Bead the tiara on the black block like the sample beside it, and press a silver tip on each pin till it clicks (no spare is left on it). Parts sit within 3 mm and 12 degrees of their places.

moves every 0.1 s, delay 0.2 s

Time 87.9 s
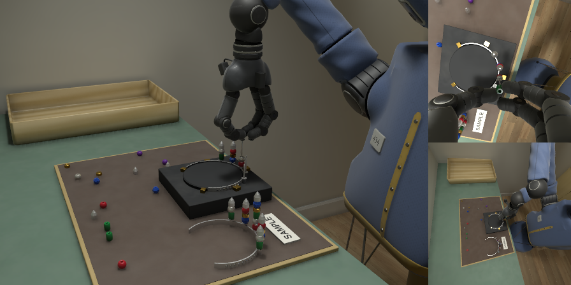C522 R518590480500600500581500558000t500487658i515512660m485507658e523477589

R501511499
R501516500e492506498
R501519499
R501516499
R501510499
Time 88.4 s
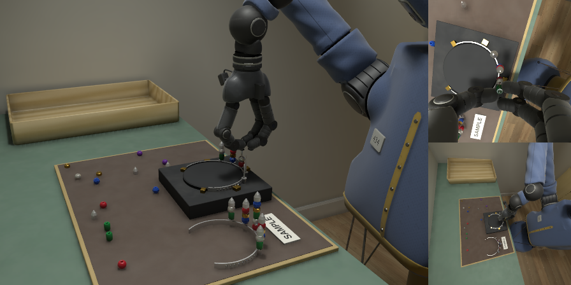C522 R517595480500600500581500558000t500487658i515512660m485507658e520479587

R501504500
hold
hold
hold
R501499499t500502499i500498499
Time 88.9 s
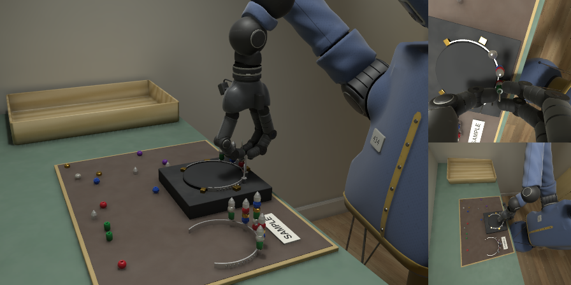C522 R517601480500600500581500558000t500487658i515512660m485507658e517481586

Rt500499500i500499500
Rt500498500i500501500m500502500
R501496499t500497500i500503500m500503500
R501489499t500496500i500504500m500505500
R501480499t500494500i500506500m500509501
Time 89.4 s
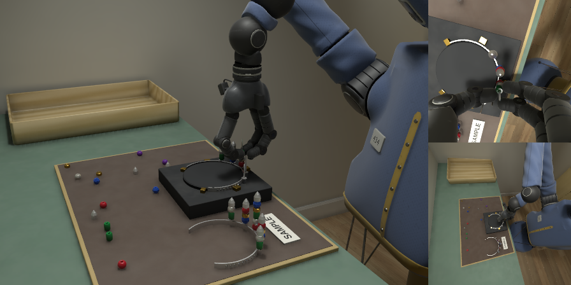C522 R517601480500600500581500558003t500485659i515513660m485508658e517481586

R500466500t500496500i500504500m500509501e518487508
R496456501e523484510
R484456503m500503501e520486509
R470464505e513491507
R458477508e506497503
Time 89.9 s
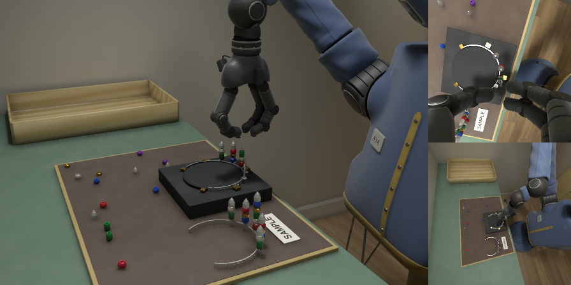C522 R516585480500600499581501558016t500479658i515519660m485518659e524476589

R452487509m500501500e500501500
R450496509e495503498
R450501510e492505496
R450505510e490507495
R450508509e488508493
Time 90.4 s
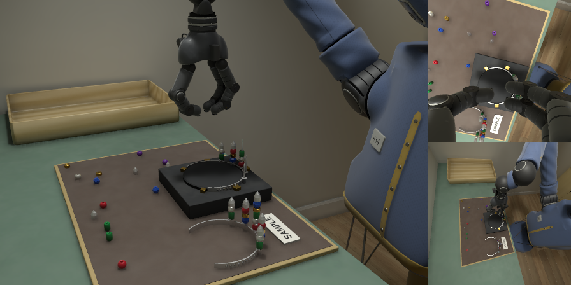C522 R492577485501600499581500558017t500479658i515519660m485519660e527474591

R450510509e486509492
R450513509e484510491
R451515509e483511490
R452516509e483513490
R453517510e482514489
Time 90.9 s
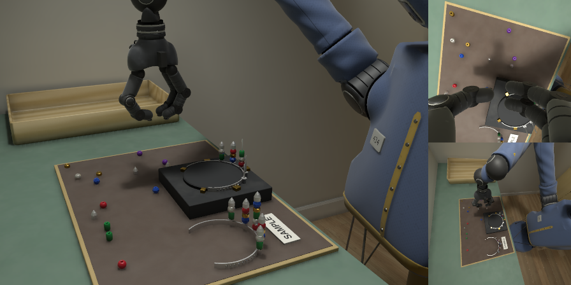C522 R465582490501600499581499558017t500479658i515519660m485519660e521478587

R453518510e481515488
R453520509e480516487
R454522508e479518486
R454523508e479519485
R455525508500499501500e477523486
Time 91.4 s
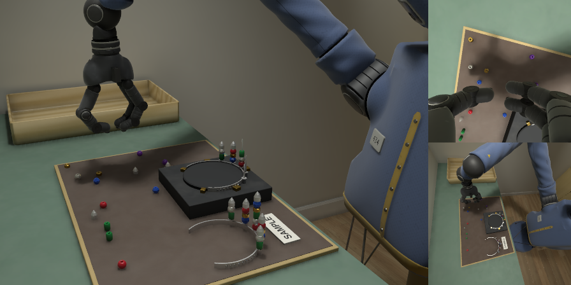C522 R440592495501600500581499558017t500479658i515519660m485519660e512485581

R457527508e471533491
R459529507e471535492
R466530506
R476526504
R487520502
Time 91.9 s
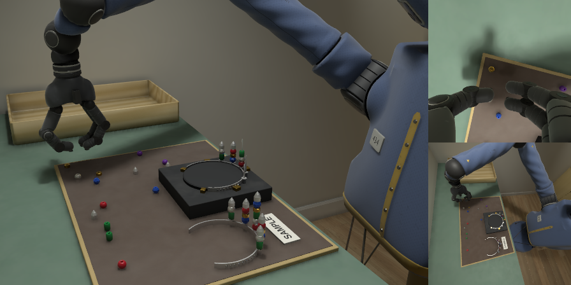C522 R417606500501600499581499559017t500479658i515519660m485519660e500497574

R495514501
R499506500
hold
hold
R501505499
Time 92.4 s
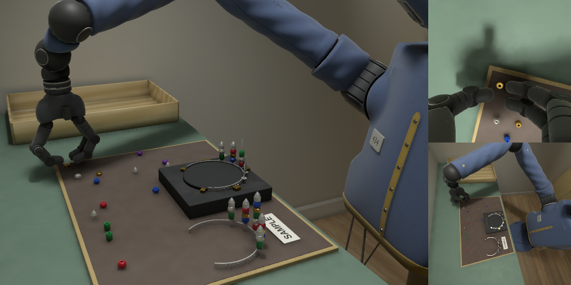C522 R411614501501600500581500559017t500479658i515519660m485519660e495504572

R501511499t500504500i500495500m500496500
R501511499t500505500m500495500
R501506499t500505500i500495500
Rt500504500i500495500m500495500
Rt500503500i500495500m500495500
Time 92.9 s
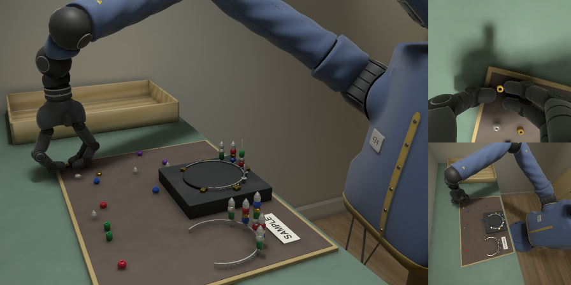C522 R411618501501600500581500559011t500482658i515516660m485516660e494506573

Rt500503500i500495500m500495500
Rt500498500i500500499m500495500
Rt500500499i500499500m500500499
Rt500502499i500498499m500500499
Ri500497499
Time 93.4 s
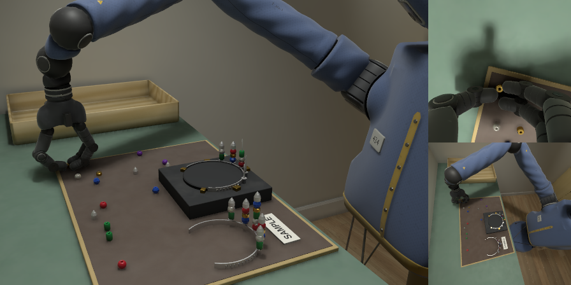C522 R411618501500600500581500559003t500485659i515514660m485509660e494506573

hold
R502499499t500502499m500499500
R504492499
R508483498
R521472495
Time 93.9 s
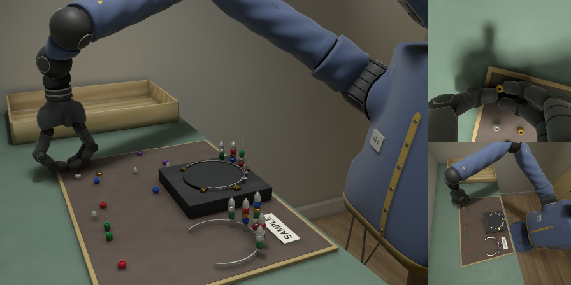C522 R411618501500600500581500559003t500486658i515513659m485509659e494506573

R534467492
R544469491e517479513
R548474490
R550477489
R551480489
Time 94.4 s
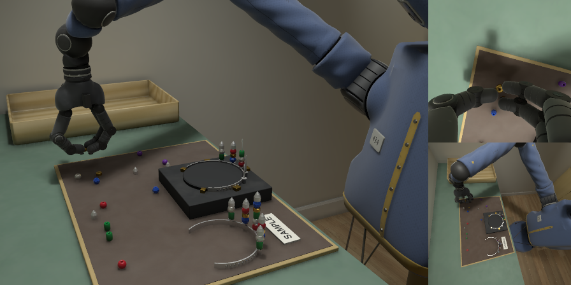C522 R424606498500600500581501559003t500486658i515513659m485509659e500498578

R552482489
R552483488e514488511
R553484488
R554485488
R554486488
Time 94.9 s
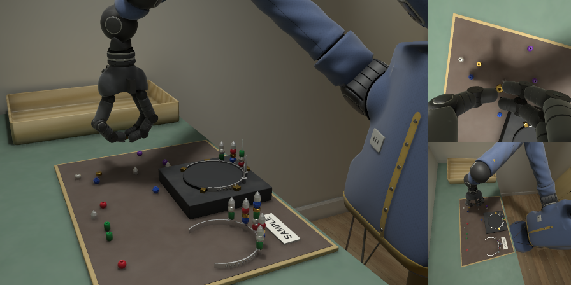C522 R453595493499600500581501559003t500486658i515513659m485509659e509490586

R553487489e511491507
R554488488e511490505
R554488488e510492504
R554490488e508494503
R554491488e507494502
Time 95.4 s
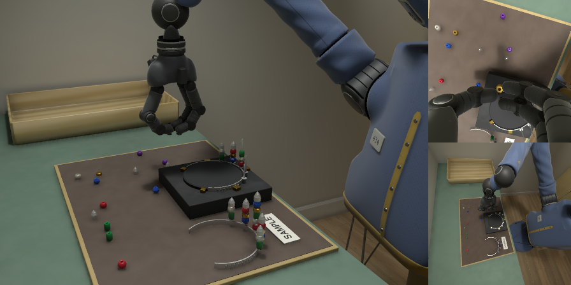C522 R477589488499600500581501559002t500486658i515513659m485509659e516484590

R555492487500500499500e506494500
R554493488e505495498
R548496489e504496497
R540499491
R528503493
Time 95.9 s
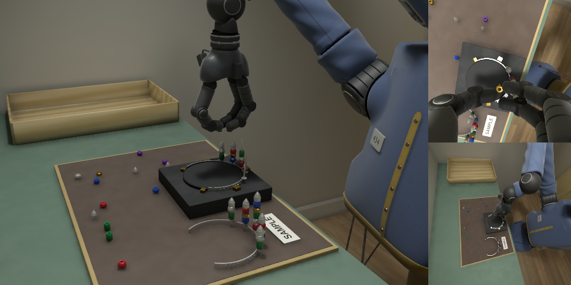C522 R505585482499600500581501559002t500486658i515513659m485509659e521479590

R516504496
R507503498
R503500499
hold
hold
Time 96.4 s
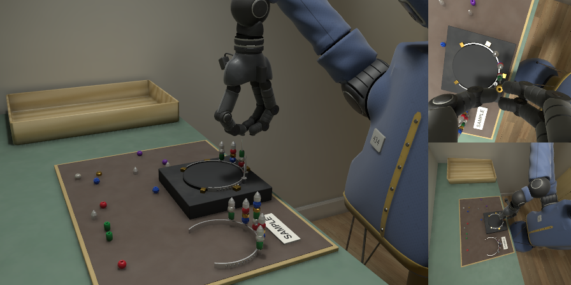C522 R518586479499600500581501559002t500486658i515513659m485509659e521478589

R501503499
R500506500
R500508500
R500507500
R501506499
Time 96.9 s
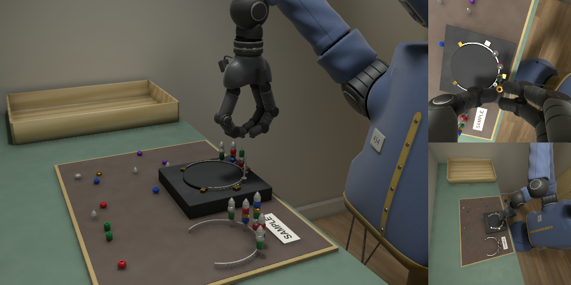C522 R518588479500600500581500559002t500486658i515513659m485509659e520479589

R501506499
R502509500
R502512500e495504499
R501512499t500503499i500497500
R501510499
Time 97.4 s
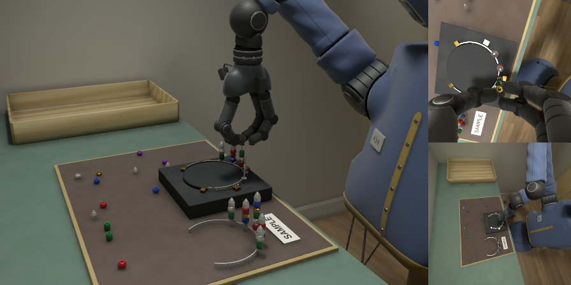C522 R518593480500600500581500559003t500486658i515513659m485509659e518481588

Rt500503498
R501501500m500499500
hold
hold
R501500499t500503498
Rt500501500i500499500
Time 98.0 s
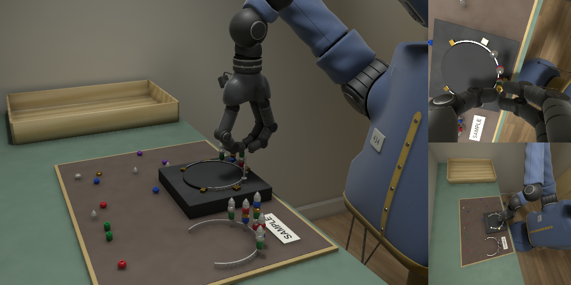C522 R518597480500600500581500559002t500486659i515513660m485508659e516483587

R501499499t500499500i500501500m500501500
R501495499t500498500i500502500m500503500
R501488499t500496500i500504500m500504500
R500478499t500495500i500505500m500505500
R496465499m500508501e516488507
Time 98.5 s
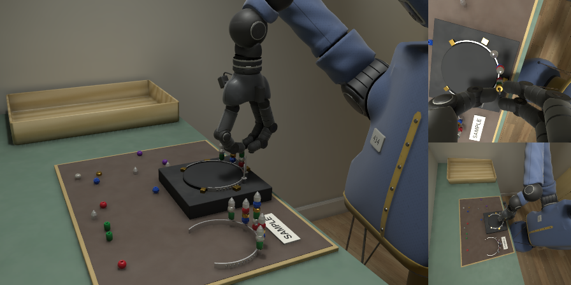C522 R517596479500600500581500559004t500485659i515514660m485509659e516483587

R488457499500501500500m500507501e520485506
R473461499e515488502
R458473499501502500500e506494496
R448489499501502500500m500501500e496500491
R445500499e490505489
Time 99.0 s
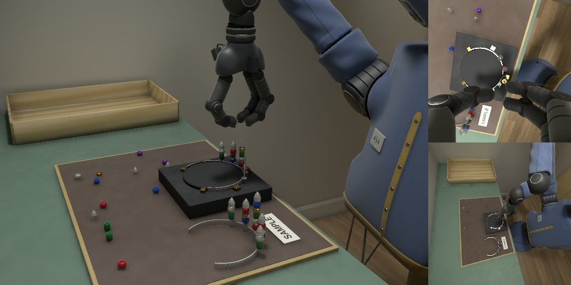C522 R512579479500600499581500558016t500480659i515519661m485518660e524477590

R446508499500502501500e486508488
R447514499e484511487
R447517499500502502500e482512486
R448520499e480514485
R449523499501502502500e479516484
